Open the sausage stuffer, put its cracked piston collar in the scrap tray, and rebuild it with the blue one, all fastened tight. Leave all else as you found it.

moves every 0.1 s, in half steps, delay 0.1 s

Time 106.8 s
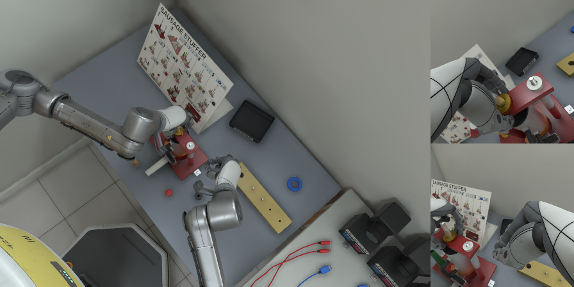C571 R514760321456582537565500576000t517540634i520553635m507547574r489544566e522747198 L488776352500600500423500436037t514478634i526424635m507424635r489457571e382727358

Lt502472492i499513497m500513495
L499496498t502474493r500500497
L499488498t502473492i498514496m500514495r500500497
L499476498t502473492r500500497
L499464498t502473492i498514497r500499497
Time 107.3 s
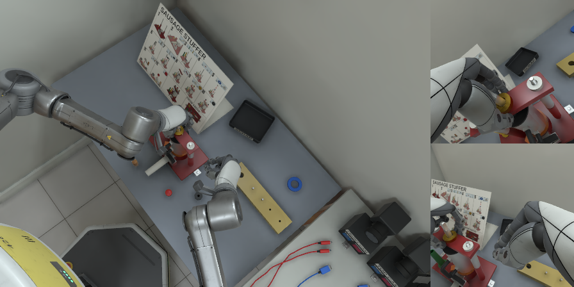C571 R514760321456582537565500576000t517540634i520553635m507547574r489544566e522747198 L488775352500600500423500436033t515474634i526425635m507425635r489457566e382726358

L499458498t502473492r500499497
L499454498t502473492r500499497
L499454496t502473492r500499497
L497454497t502473492e510476515
L499456498t502473492r500499498e510474515
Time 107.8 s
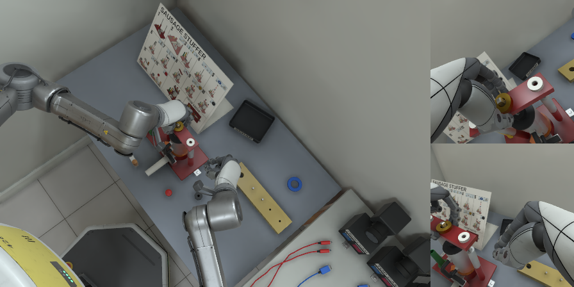C571 R514760321456582537565500576000t517540634i520553635m507547574r489544566e522747198 L488764352500600500423500436033t514475634i526426635m507425635r489455562e383723360

L499456498t502473492r500499499
L499458498t502473492r500499499
L499464498t502473492
L499474498t502473492
L499484498t502473492
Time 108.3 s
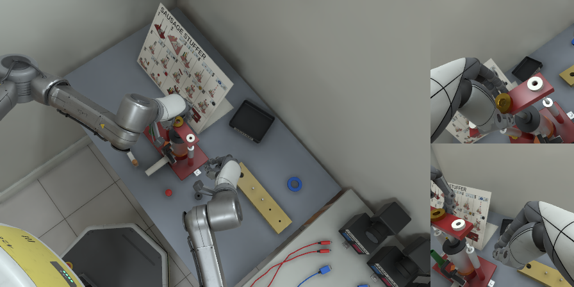C571 R514760321456582537565500576000t517540634i520553635m507547574r489544566e522747198 L488755352500600500423500436033t514475634i526426635m507425635r489454560e384718363

Lt502473492
Lt502473492
Lt502473492
Ri500503500 Lt502473492m499513496
Ri500503500 Lt501473492
R493498504503506500500i500503500 L492494506t501473492
R483494514507516502500i500502500 L484494519t501473492
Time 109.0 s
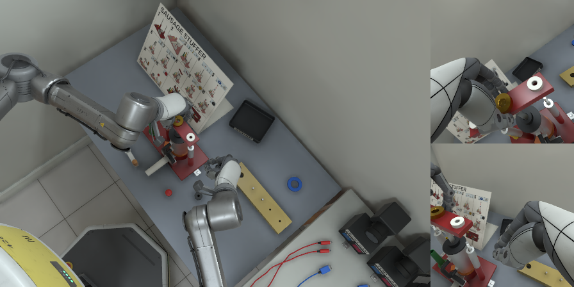C571 R514760321456582537565500576000t517540634i520553635m507547574r489544566e522747198 L488754352500600500423500436033t514475634i526426635m507425635r489454560e385717364

R473492523512524505500i500502500 L471492537t501473492
R465492533514530507500 L457488558t501473492
R460490537516532507500 L449486570t501473492e437466519
R459490538516534507500 L446488575t501473492e436462518
R460492537516534507500e397536543 L446490575t501473492e437466512
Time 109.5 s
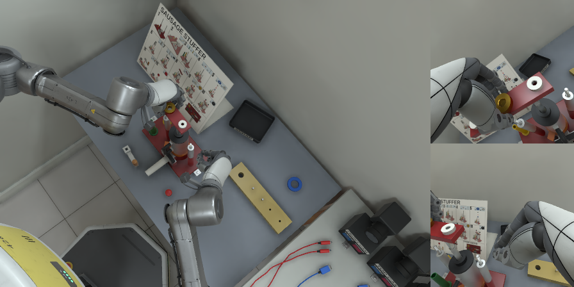C571 R508758329462575554579497561000t517540634i520553635m507547574r489544566e505757204 L480752364500600500423500437033t514475634i526426635m507425635r489454560e374712367

R461492538516536507500e419524540 L447494574t501473492e438470508
R463492537518536509500e443512538 L449504573t501473492e444474503
R463492537518534509500e459506538 L450518571t501473492e450480500
R462492535516532507500e467502541 L454532566t501473492e456490495
R460490537516534507500e474498546 L457546560t501473492e467502492
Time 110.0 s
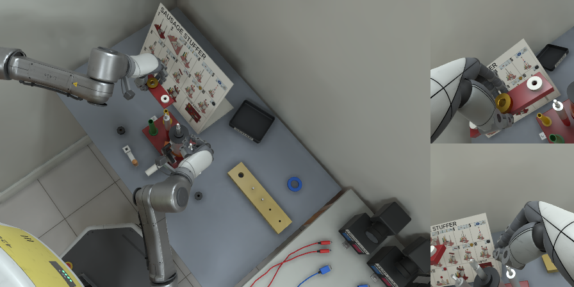C571 R498756340477563574595496532000t517540634i520553635m507547574r489544566e485763214 L467754384500600500423500437033t514475634i526426635m507425635r489454560e358705368

R463492537516532507500e476496549 L463558552t501473492e475512490
R466496534516530507500e476494549 L468568543t501473492
R475506524512522505500e493494538 L475574535t501473492
R488520510508512503500e517492520 L479578528t501473492
R497524500e524494506 L481582524t501473492
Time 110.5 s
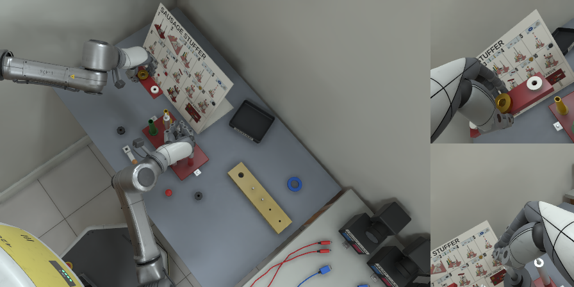C571 R490755350496551586600499505000t517540634i520553635m507547574r489544566e479762225 L457770399500600500423500437033t514475634i526426635m507425635r489454560e351708365

R502522496e514496501 L483582523t500473492
R502512496500500500500e504498502 L480582522t500473492
Re501500504 L480582525t500473492
R499504498t502508497i501497498 L480582525t500473492
Rt503513495i502492496m500501498r500501498 L482582526t500473492
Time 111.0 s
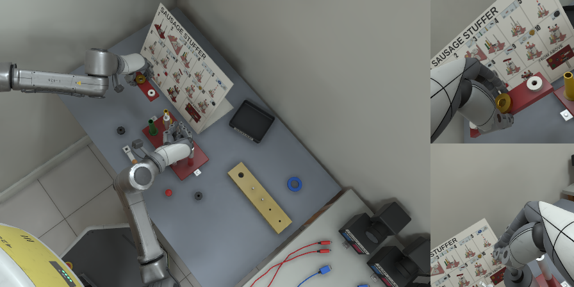C571 R490759351498550587600500503000t517541633i520553635m507547574r489544566e482762225 L452793406500600500423500437033t514475634i526426635m507426635r489454560e352717361

R502502496i501492495m500500497r500501497 L482582526t500473492
Rm500500497 L482582526t500473492
Rt500502499i498502500m500500497r500501497 L484580524t500473492
Rt500499500i499503501m500501498 L483576523t500473492
Rm500501500r500500501 L487566516t500473492
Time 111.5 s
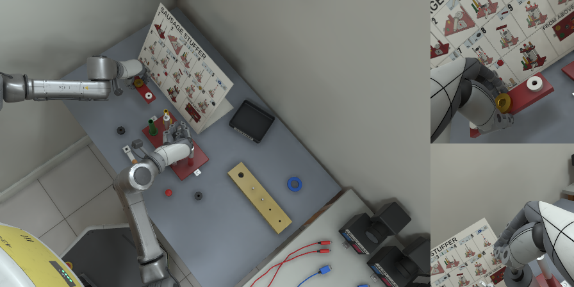C571 R489759351498550587600500503000t518544632i521555635m507547570r489545563e482762225 L446816414500600500423500437033t514475634i526426635m507426635r489454560e360727356

Rt501504498i501495497m500500502 L495554507t500473492
Rt502510496i502489495m500500501r500500501 L500538500t500473492
Rm500500499r500501499 L500524497t500474492i498513496
Rm500501498r500501498 L502510496t500487497i499506498m500506498
Rt500499500i498501500m500500497r500501497 Lt500501500i501500500m500500501
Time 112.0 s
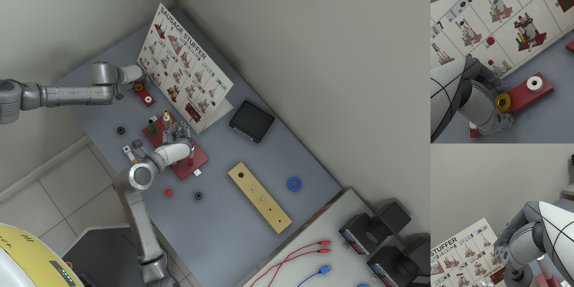C571 R490760351498550587600500503000t518544631i523555634m507548570r489546563e482762225 L444831417500600500423500436033t514475634i525426635m507426635r489454560e368733353

Rt498486502i496510502m500499511r500497509 Li500499500m500499500
Rt498490502i496507502 L500500497m500499500
Ri498504502 Lt500500499i500499500
Rt499493501i499499501r500500503 Lt500501500i500498500m500498500
Rt499496500i499498499 Lt499504500i500494500m500493500r500501501
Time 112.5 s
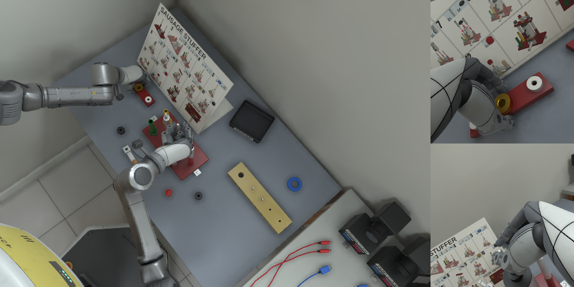C571 R490760351498550587600500503004t516534633i519562637m507547580r489543570e482762225 L445831417500600500423500436037t514477634i525424635m507424635r489454560e369733353

Rt501504499i501493497m500500499r500500499 Lt499508500i500489500m500488500r500502505
Rt502512497i501488494m500500496r500500497 Lt499509500i500488500m500488500r500501506
Rt503515497i502487495 Li500490500m500491500r500500507
Rm500500496r500500497 Lt500501500r500501506
Rt500502501i499500501m500500497r500500497 Lt500498500r500501505
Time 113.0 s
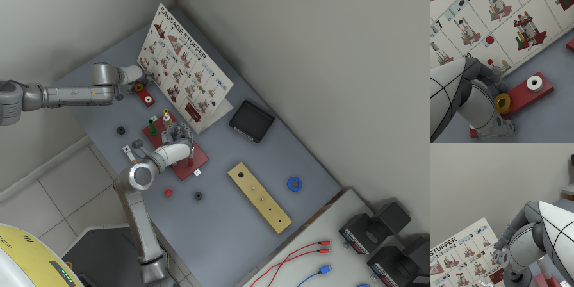C571 R490760351498550587600500503000t517539632i519552633m507547577r489543569e482762225 L445831417500600500423500436058t513486634i526412635m507412635r489455566e369733353

Rt500501500m500500497r500500497 Lt501489500i500504500m500503500r500501502
Rt500501500m500500497r500501497 Lt502480498i499511500m500509499r500500498
Rt500502500i500499500m500500497 L500496497t502471494i499516498m500514497r500500497
Rt500504499i500498499r500501499 L500494497t501478494i499514498m500513497r500500497
Rt500504500i500499500m499500500 L500492497t498514502i501497501m500497502r500500503
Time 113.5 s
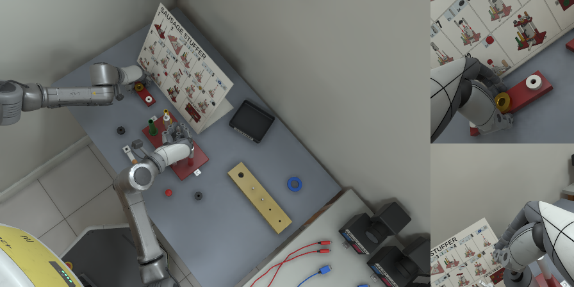C571 R489759351498550587600500503000t517538633i519552633m507547572r489544564e482762225 L444831417500600500423500436035t515470633i525419635m507418634r489456568e369733353

Rt500504499m500500501r500500501 Lt497518502i501495501m500495502
Rt500504499 Lt497519502i501494501m500494502
Rt500504499i500498499m500500501 Lt499507500i500497500m500497500
Rt500504499 Lt500499500
Rt500504499 Li500501500m500501500
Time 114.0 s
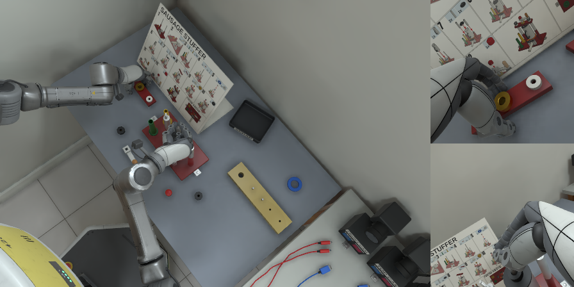C571 R489759350498550587600500503000t517539633i519552634m507547573r489544565e482762225 L444830417500600500423500436058t512488634i526414636m507414636r489456571e368733353

Rt500505499 Lm500501500
Rt500505499 L503496495
Rt500504499 Lt500499500
Rt500504499 L502498496
Rt500504499
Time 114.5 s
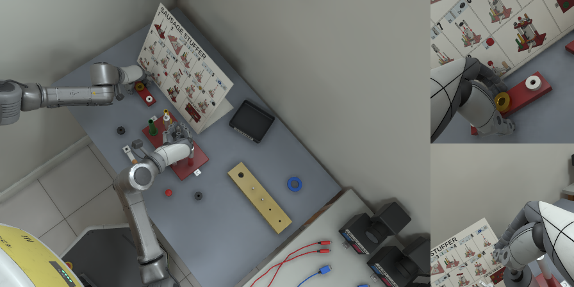C571 R489759351498550587600500503000t517539634i519552634m507547573r489544565e482762225 L445830417500600500423500436053t513484634i526415636m507415636r489456571e368733353

Rt500504499
Rt500504499 L500494497
Rt500504499 L500480497
Rt500504499 L502464496
Rt500504499 L505440490497504500500
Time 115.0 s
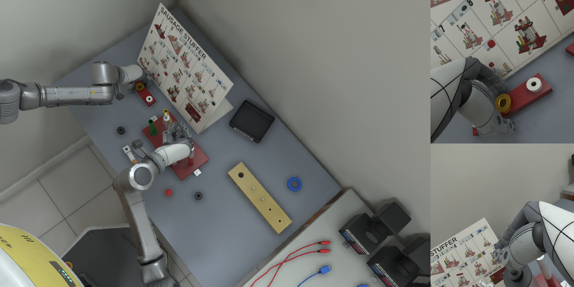C571 R490759351498550587600500503000t517539634i519552634m507547573r489544565e482762225 L445826417500600500423500436053t513484634i526415636m507415636r489456571e366731354

Rt500504499 L514422480496510498500t500502500i500498500m500498500e467444539
Rt500504499 L527412467492518497500t499505500i500495500m500495500e474430546
Rt500504499 L538412452486524496500t499508500i500491500m500492500e486424549
Rt500504499 L543414445486526496500t498510500i500490500m500490500e498420547
Rt500504499 L544412444486528496500t499509500i500491500m500491500e506418544
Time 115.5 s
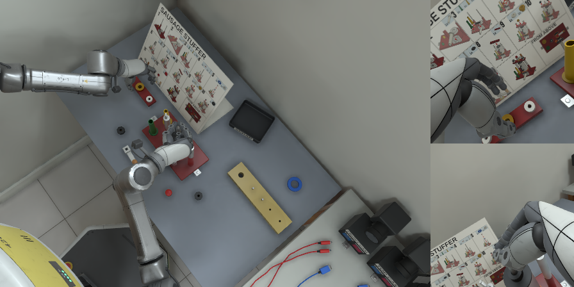C571 R489759351498550587600500503000t517539634i519552634m507547573r489544565e482762225 L451808409502600494415499448065t512489634i526408636m507409636r489456571e359719362

Rt500504499 L544412444483528496500e515418542
Rt500504499 L544412444483528496500e520420538
Rt500504499 L546412445486528496500e526424533
Rt500504499 L546412445486528496500e529432528
Rt500504499 L547412444485528495500
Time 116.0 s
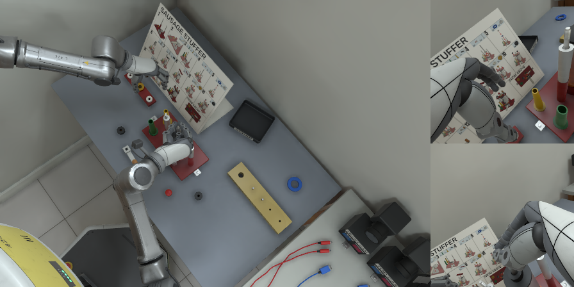C571 R489759351498550587600500503000t517539634i519552634m507547573r489544565e482762225 L463785394503598482404498471079t511497634i526401636m507401636r489456571e361699371

Rt500504499 L546410443485528495500
Rt500504499 L547412444486528496500
Rt500504499 L549418440485528497500
Rt500504499 L558434432485530497500
Rt500504499 L566452423485530497500
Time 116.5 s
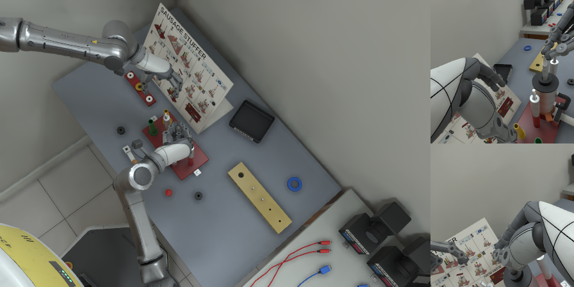C571 R489759351498550587600500503000t517539634i519552634m507547573r489544565e482762225 L475764379501595469400499496080t511497634i526401636m507401636r489456571e368688375

Rt500504499 L566476420484528500500
Rt500504499 L561496424487524500500e579522494
Rt500504499 L544522431490518501500e559528489
Rt500504499 L523544441496510501500e539534488
Rt500504499 L505562451497504500500e520540486
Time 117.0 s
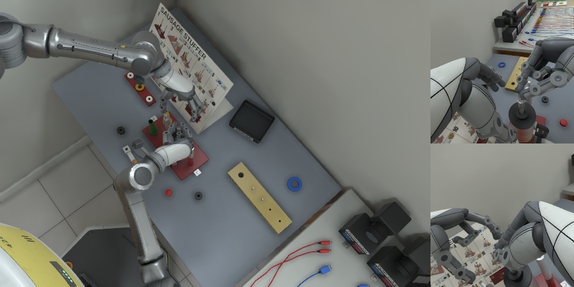C571 R490759351498550587600500503000t517539634i519552634m507547573r489544565e482762225 L489763360493591459401500517080t511497634i526401636m507401636r489456571e384692374

Rt500504499 L495570460
Rt500504499 L494562471
Rt500504499 L497550481
Rt500504499 L499542490
Rt500504499 L499538493
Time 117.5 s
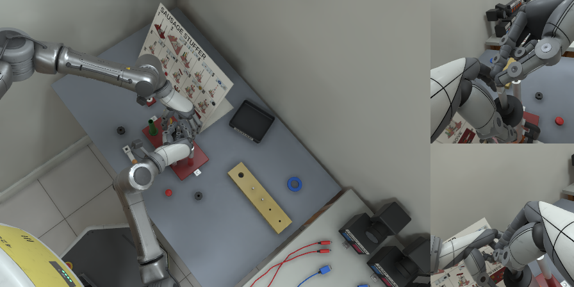C571 R489759351498550587600500503000t517539634i519552634m507547573r489544565e482761225 L489779353493591459402500518080t511497634i526401636m507401636r489456571e387702371

Rt500504499 L500534497
Rt500504499 L500528497
Rt500504499 L500516497
Rt500504499
Rt500504499
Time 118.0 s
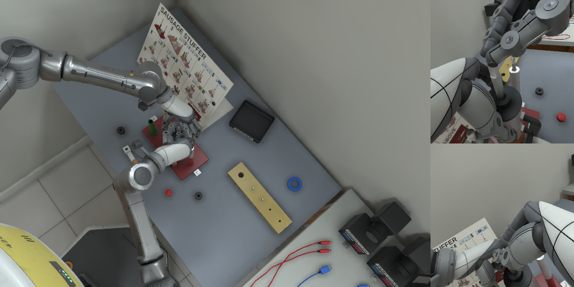C571 R490759351498550587600500503000t517539634i519552634m507547573r489544565e482761225 L489786352493591459402500518080t511497634i526401636m507401636r489456571e388707369

Rt500504499 Lm500502500
Rt500504499 Lt500498500i500503500m500505500
Rt500504499
Rt500504499 Lt500498500i500503500m500505500
Rt500504499 Lt500497500i500503500m500505500
Rt500504499 Li500503500m500505500
Rt500504499 Li500503500m500505500
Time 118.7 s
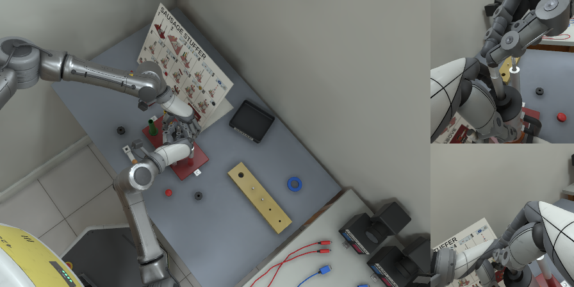C571 R489759351498550587600500503000t517539634i519552634m507547573r489544565e482761225 L489786352493591459402500518072t511495634i526405636m507408636r489456571e388707369

Rt500504499 Lt500497500i500503500m500505500
Rt500504499 Li500503500m500501500
Rt500504499 Li500504500
Rt500504499 Lt501497500i500504500
Rt500504499 Li500504500
Rt500504499 Lt501497500i500505500
Rt500504499 Lt501496500i500501500
Rt500504499 Lt500501500
Rt500504499 Lt501481498i499510499m500510498r500500498
Rt500504499 Lt503463492i498520497m499519495r500500497
Rt500504499 Lt505451485i497526494m499525492r500500497
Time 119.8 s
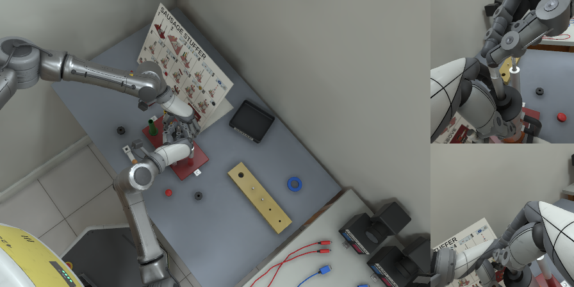C571 R489759351498550587600500503000t517539634i519552634m507547573r489544565e482761225 L489786352493591459402500518060t512488634i526413636m507412636r489456571e388707369

Rt500504499 Lt504452485r500500497
Rt500504499 Lt505451484i497528493m500527492r500500497
Rt500504499 Lt505451483r500500497
Rt500504499 Lt505451483r500499497
Rt500504499 Lt505450483m499526492r500499497
